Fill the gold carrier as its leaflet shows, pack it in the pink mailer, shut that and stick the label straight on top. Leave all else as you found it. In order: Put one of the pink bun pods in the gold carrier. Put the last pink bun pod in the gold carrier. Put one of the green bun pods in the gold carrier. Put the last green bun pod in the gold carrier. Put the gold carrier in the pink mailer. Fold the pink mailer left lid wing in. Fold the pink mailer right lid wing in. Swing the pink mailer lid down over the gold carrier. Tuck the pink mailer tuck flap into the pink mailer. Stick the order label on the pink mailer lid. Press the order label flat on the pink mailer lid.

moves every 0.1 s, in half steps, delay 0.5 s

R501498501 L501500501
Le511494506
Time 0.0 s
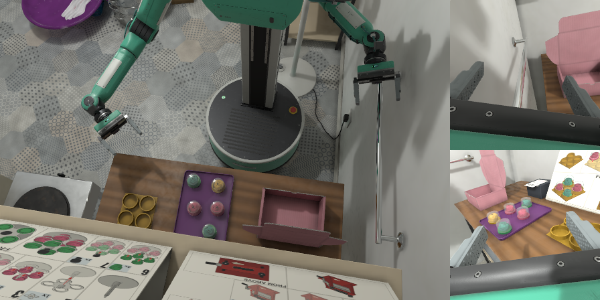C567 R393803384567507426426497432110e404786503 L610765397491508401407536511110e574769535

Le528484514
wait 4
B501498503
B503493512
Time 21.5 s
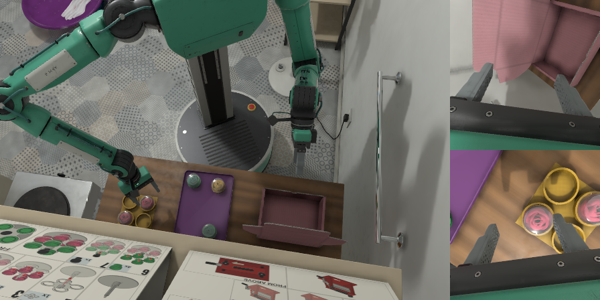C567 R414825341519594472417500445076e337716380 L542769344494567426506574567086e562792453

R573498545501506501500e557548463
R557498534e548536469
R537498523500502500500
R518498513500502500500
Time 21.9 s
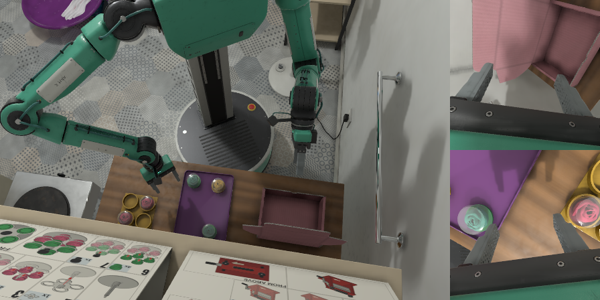C567 R433825352516595472414500450076e346727372 L542769344494567426506574567086e562792453

hold
hold
hold
R503518497
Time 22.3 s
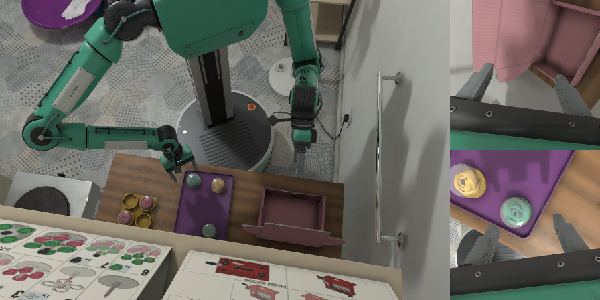C567 R447825360515595473412500453076e355735366 L542769344494567426506574567086e562792453

R506538492
R509550489
R510550487
R507540490
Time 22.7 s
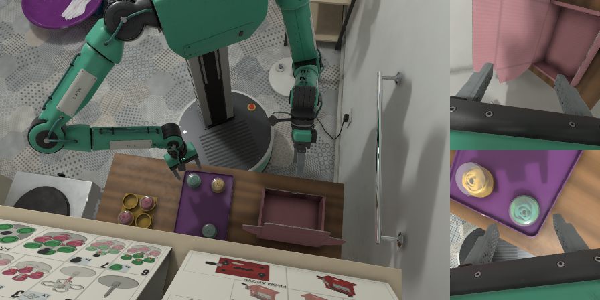C567 R448825361515595472411500453076e356736366 L542769344494567426506574567086e562792453

R504526493
R504512499
R501504501
hold
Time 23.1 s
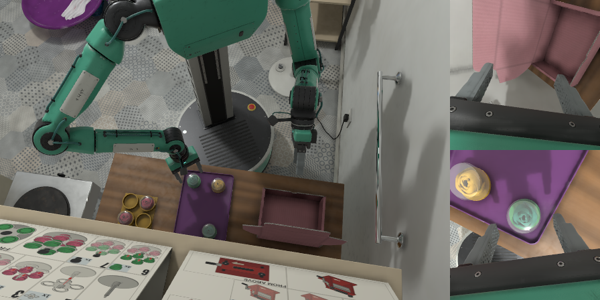C567 R449834359515595473412500453076e360740365 L542769344494567426506574567086e562792453

R500498503500500500471
hold
hold
hold
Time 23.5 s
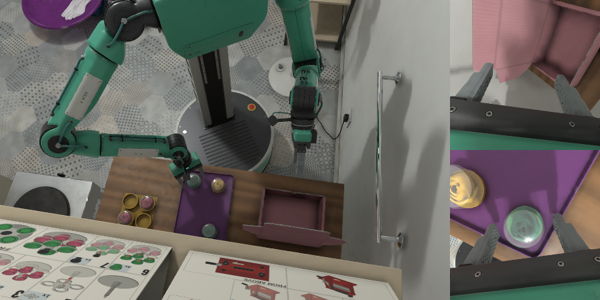C567 R450839357515595473412500453076e361742365 L542769344494567426506574567086e562792453

R501494501
R501474501500500500493
R499448501
R492428494500500500504
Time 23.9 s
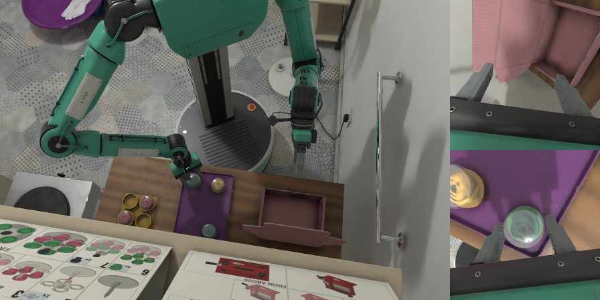C567 R450839358515595473412500453052e361742365 L542769344494567426506574567086e562792453

R482420484500498500500
R456444465500496500500
R434474448500494500500
R421494438500494500500
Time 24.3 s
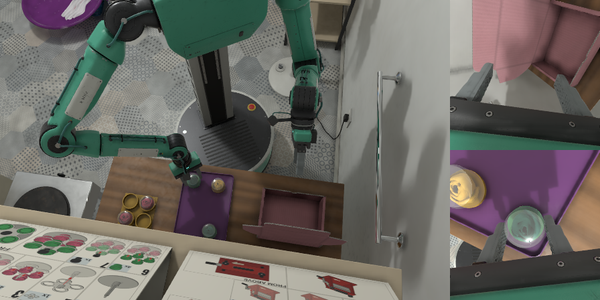C567 R450834357515595473411500453051e360740365 L542769344494567426506574567086e562792453

R418500435500494500500
R418502435499494501500
R418500435499492501500
R418498435500492500500
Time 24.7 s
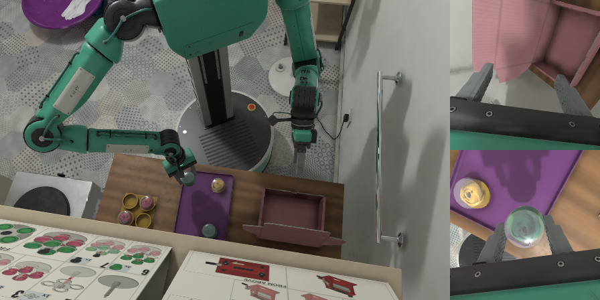C567 R444823352515595473412500452051e350728368 L542769344494567426506574567086e562792453

R418498435499494499500
R419500436499494499500
R422504439499494501500
R441520455
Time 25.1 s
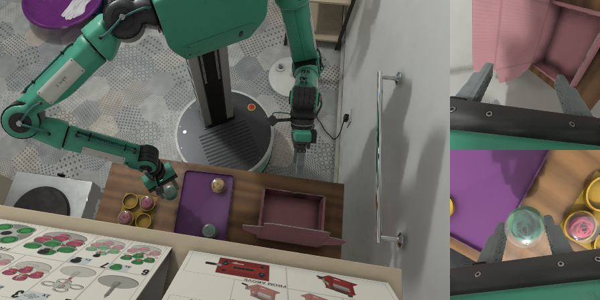C567 R426823338516595474415500447051e342719374 L542769344494567426506574567086e562792453

R462536473499498501500e513506484
R483540489500498500500
R496530496
R501518504
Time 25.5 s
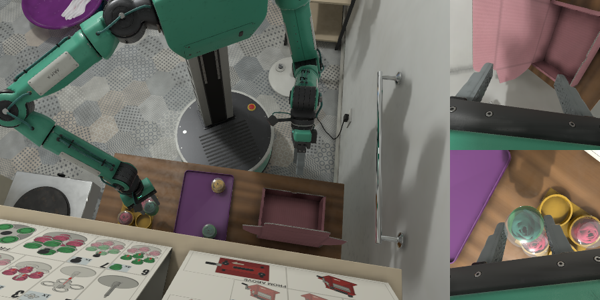C567 R409824324518595475418501443051e338714378 L542769344494567426506574567086e562792453

hold
hold
hold
hold
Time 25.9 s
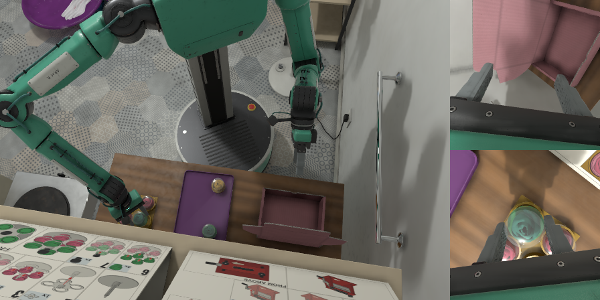C567 R402831318519595475419501442051e340716376 L542769344494567426506574567086e562792453

hold
hold
R503498503
hold
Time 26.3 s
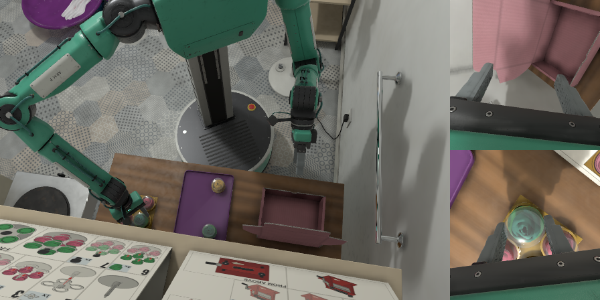C567 R402832319518595475419500442051e340716376 L542769344494567426506574567086e562792453

hold
R501496501
hold
R503504503
R503520503
R503530503
R500530503
R501520504500500500516
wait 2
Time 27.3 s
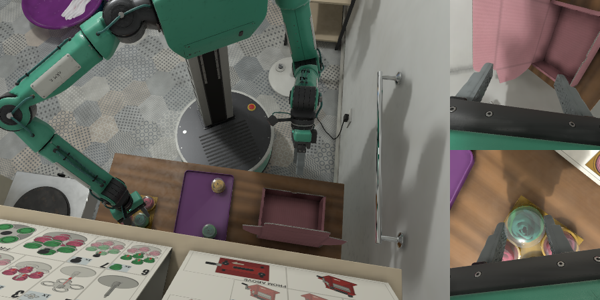C567 R403834319519595475419501442051e341717375 L542769344494567426506574567086e562792453

hold
R500484500
R500460500
R510440501499500501508
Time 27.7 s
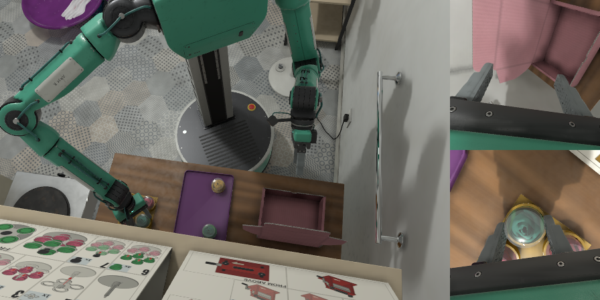C567 R403839319519595475419501442067e343720373 L542769344494567426506574567086e562792453

R527430501
R555442496499504499500
R583470493497506497500
R603492490497506497500
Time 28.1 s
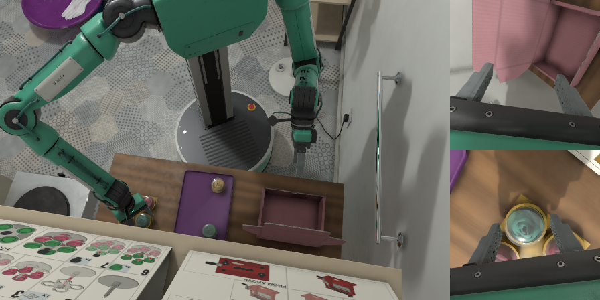C567 R403836319518595475419501442067e341718374 L542769344494567426506574567086e562792453

R609500490496506499500
R609500490496508499500
R607498492496508499500e565534446
R606498493497508497500
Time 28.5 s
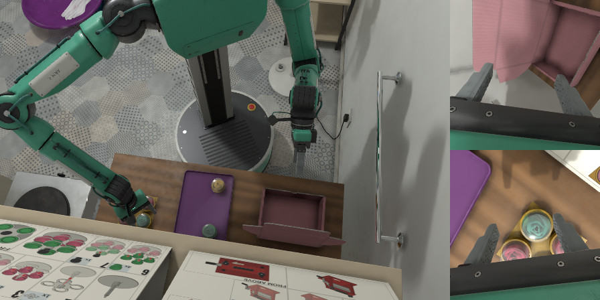C567 R413825318518595474417500444075e342716373 L542769344494567426506574567086e562792453

R607498492497506497500
R602500492497506500500
R596498492497506500500
R579498494497506497500
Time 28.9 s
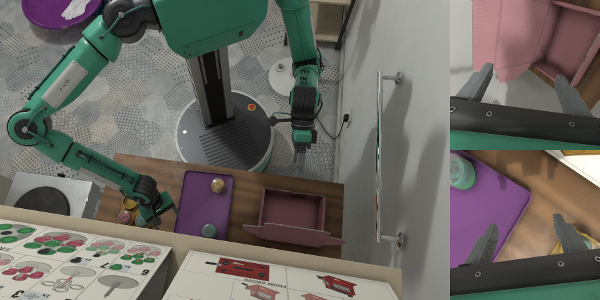C567 R435826315518594470415500448075e353724363 L542769344494567426506574567086e562792453

R554498497
R528498500
hold
R503498503
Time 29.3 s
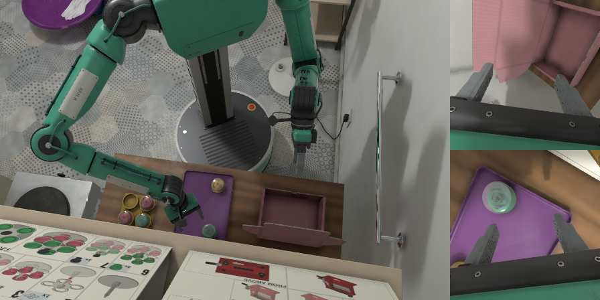C567 R459826313518593468412500452075e368731354 L542769344494567426506574567086e562792453

hold
hold
R504516496499500501500
R509534489
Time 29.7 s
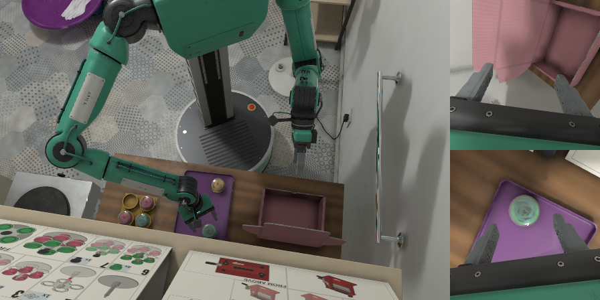C567 R464826312518593467412501453075e374733352 L542769344494567426506574567086e562792453

R510548484
R509548483
R507538487
R506524492
R501510496
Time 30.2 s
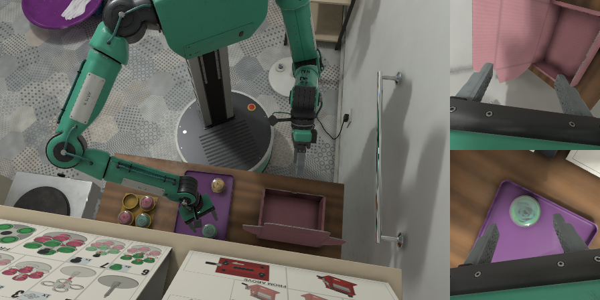C567 R464828312518593467412500453075e376735352 L542769344494567426506574567086e562792453

hold
R500498503
R500498503500500500471
hold
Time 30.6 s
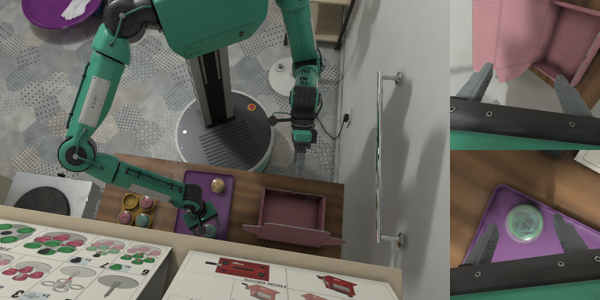C567 R466838308518593467412500453075e381740351 L542769344494567426506574567086e562792453

hold
hold
R501494501
R501470501500500500493
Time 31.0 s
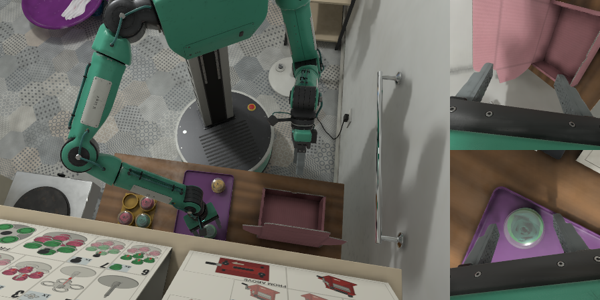C567 R466839308518593467412500453075e381740351 L542769344494567426506574567086e562792453

R499442504500500500504
R483420508
R463420517500498500500
R432448528500496500500
R405480541500496500500
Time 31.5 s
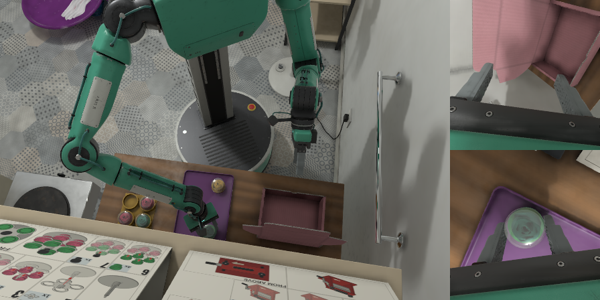C567 R466838308518593467412500453051e380739351 L542769344494567426506574567086e562792453

R391498547500494500500
R391500547500494500500
R392500545500494500500
R392500545500494500500
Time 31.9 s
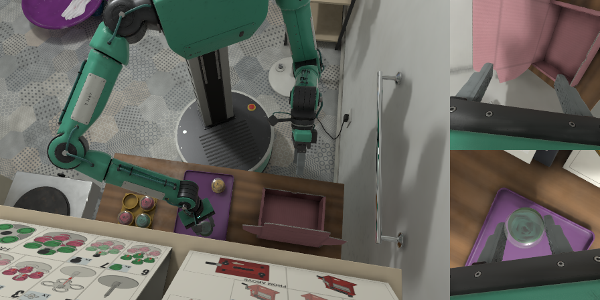C567 R461823310518593467412500453051e369730354 L542769344494567426506574567086e562792453

R394502547
R391500547500494500500
R391500547500494500500
R392500545500494500500
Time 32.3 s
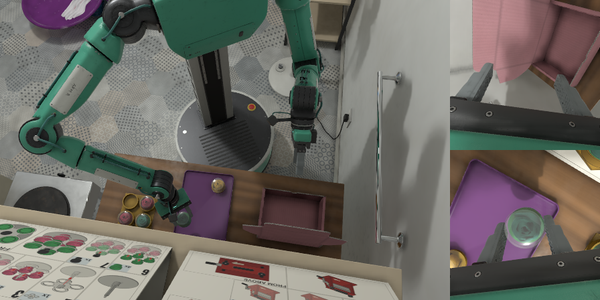C567 R436822319519592467414500449051e351724365 L542769344494567426506574567086e562792453

R392500545500494500500
R397504544
R415518537500496500500
R441534528
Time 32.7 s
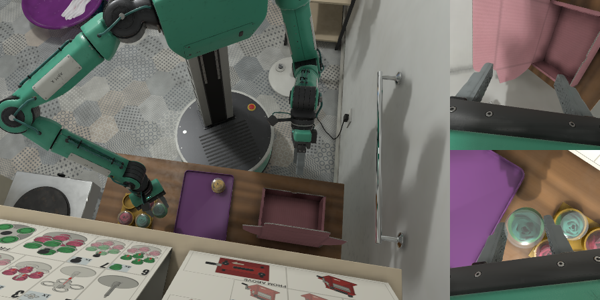C567 R416823328521593468416500446051e337715380 L542769344494567426506574567086e562792453

R470540516501498501500
R492536506
R501520501
hold
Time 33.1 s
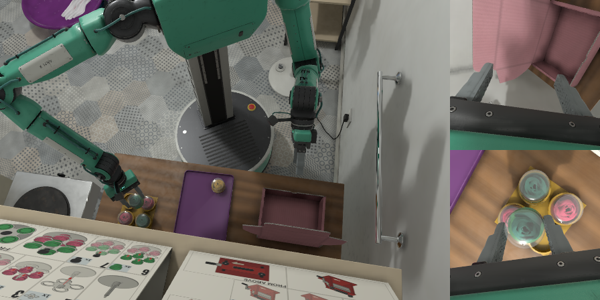C567 R392825337522592469418500442051e329706392 L542769344494567426506574567086e562792453

hold
hold
R501514504
R501528504
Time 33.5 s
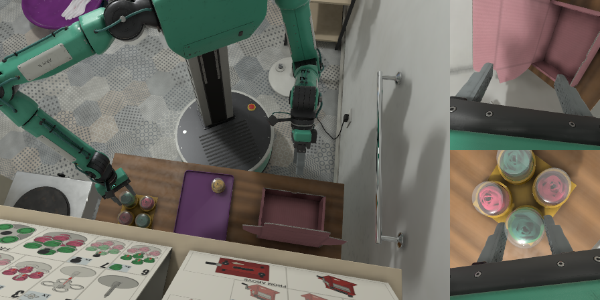C567 R388832338522593470419500442051e330709390 L542769344494567426506574567086e562792453

R503532503
R503524503500500500517
R503514503
hold
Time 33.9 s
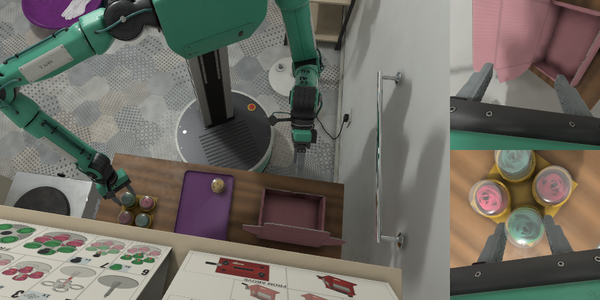C567 R388833339522593470419500442051e330709390 L542769344494567426506574567086e562792453

hold
R500492503
R500472503
R504450501500500500506
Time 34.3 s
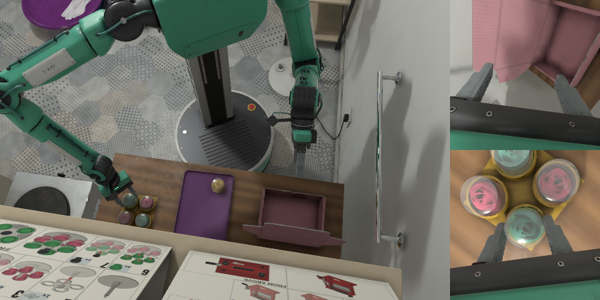C567 R389839339522593470419500442068e332713387 L542769344494567426506574567086e562792453

R531450500508500506500
R559468500516500513500
R579494497521500516500e537528441
R574516494521500516500
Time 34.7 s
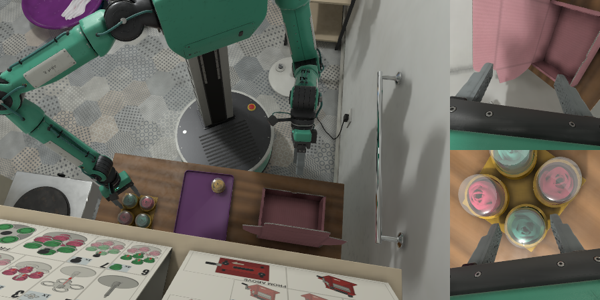C567 R388838339522593470419500442068e331712388 L542769344494567426506574567086e562792453

R550538493513500510500
R524554496
R507550499
R504536496500500500476 L501496501
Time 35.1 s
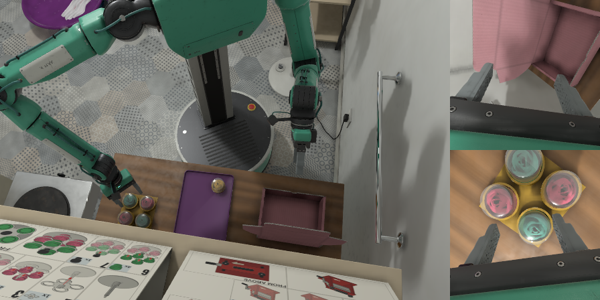C567 R396830339517596477419500442074e334712384 L542769344494567426506574567086e562792453

R503518500500500500500 L518500482504500501500
R503502500 L538504459510500501500
R501478501 L555506436516500501500
R501448501 L567506422517500500500
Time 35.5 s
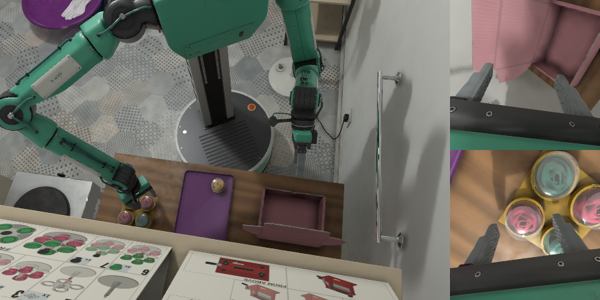C567 R405840337511598485419500442074e341720375 L542769344494567426506574567086e562792453

R501414499 L572504419518500501500
R506398503 L574502421518500501500e534448418
R531402506 L572502419518500501500e533440417
R559422509 L572506417518500501500e526436418
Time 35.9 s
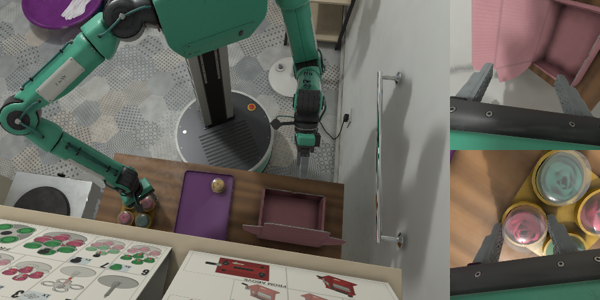C567 R405842336511598485419500442059e342720375 L547770338494570429505571570086e565789445

R588454506 L568510410516500501500e516432417
R605482509 L560512404513498501500e509428418
R613496509 L547516400508498500500
R612496510e568536432 L537518398506500500500
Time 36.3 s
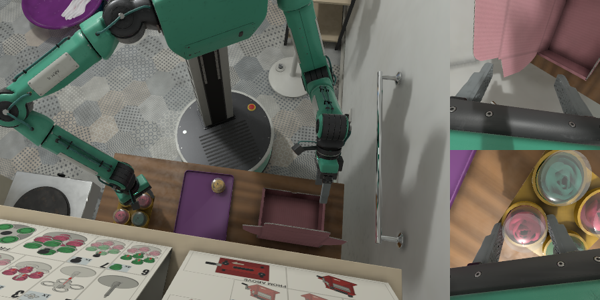C567 R406825336511598485419500442059e336712380 L561771320493579440505561579086e571778428

R610498511e576536432 L524518402
R612496513e582536435 L519516411
R612496510 L510514434
R612496510 L507510456
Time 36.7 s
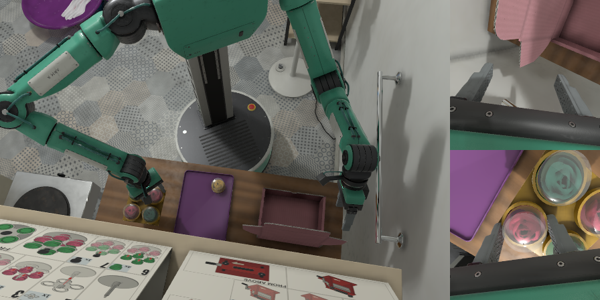C567 R428818338511598485419500442059e344717370 L575775298492586450504551586086e573764411

R610498511 L504504482
R612496513
R612496510
R612496510
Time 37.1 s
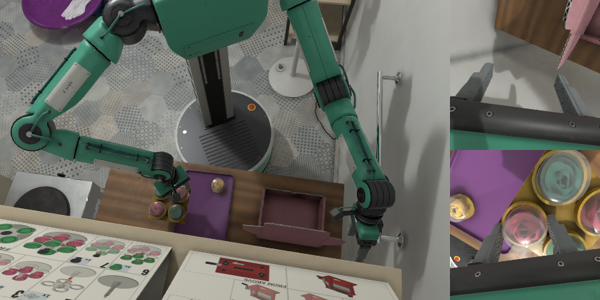C567 R448818339511598485419501442059e361725357 L579778281491587451504549587086e570747397

R610496503
R610496500
R610496494
R610496492e610508483
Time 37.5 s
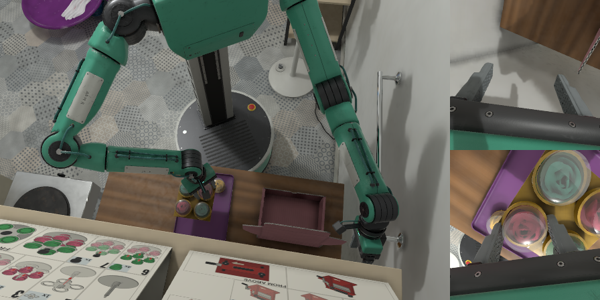C567 R474818341511598485419501442059e380732348 L580779276492587451504550587086e569744395

R609496485
R609496482
R608494480
R608494480497500500500
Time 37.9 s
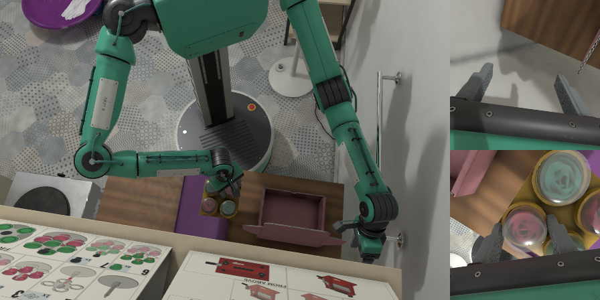C567 R494818341511598485419501442059e402737343 L580780276492587451504550587086e569745395

R606496479
R606496479
R599494480
R588496483
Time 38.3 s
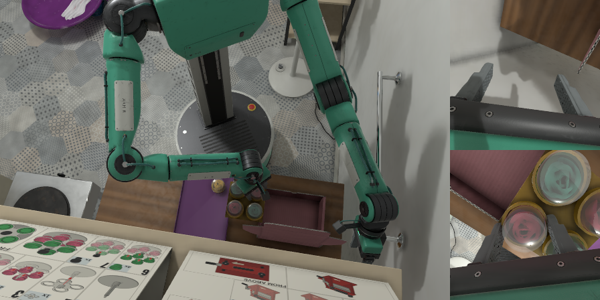C567 R517818338511598486419501442059e424738342 L580780276492587451504550587086e569745395

R564496487
R541496493
R518496496
hold
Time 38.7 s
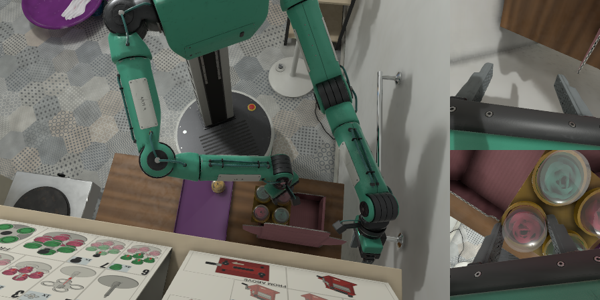C567 R539818333511598485419500442059e446739347 L580780276492587451504550587086e569745395

hold
hold
hold
hold
